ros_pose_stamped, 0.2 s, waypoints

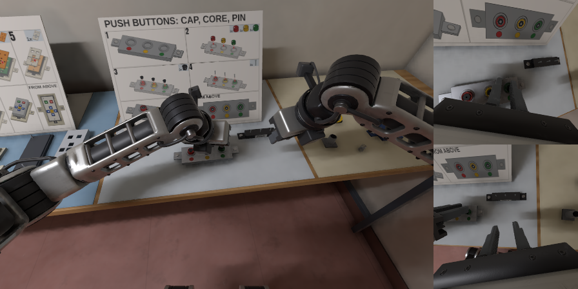R 434 -150 98, 39 14 -91, 34 -94 0, 30. L 471 1 32, 44 -29 -85, -23 -95 20, 18. Base. Head 0 50. Camera 116 0 445, 64 0 -77, 0 -100 0
right_pose: {position: {x: 0.4339, y: -0.1500, z: 0.0978}, orientation: {x: -0.963, y: -0.167, z: -0.208, w: 0.035}}
right_gripper: {position: 0.0298}
left_pose: {position: {x: 0.4706, y: 0.0005, z: 0.0321}, orientation: {x: 0.959, y: -0.087, z: 0.239, w: 0.128}}
left_gripper: {position: 0.0176}
base: {forward: 0.0000, left: 0.0000, turn_left: 0.000}
head: {pan: 0.000, tilt: 0.872}

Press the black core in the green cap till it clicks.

right_pose: {position: {x: 0.4344, y: -0.1500, z: 0.0985}, orientation: {x: -0.963, y: -0.168, z: -0.207, w: 0.036}}
left_pose: {position: {x: 0.4698, y: 0.0113, z: 0.0482}, orientation: {x: 0.962, y: -0.089, z: 0.231, w: 0.120}}
left_gripper: {position: 0.0172}
